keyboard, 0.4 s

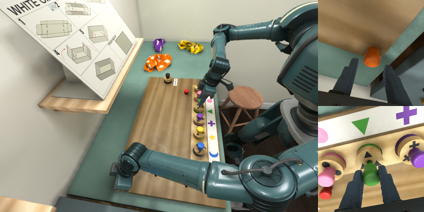R 174 567 557, -22 98 2, -16 -1 -99, 25. L -190 596 197, -47 88 -1, 2 0 -100, 41. Base. Camera 658, -5 73 69, 100 6 0

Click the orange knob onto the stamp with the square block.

R> f14 x24 L> f17 x40
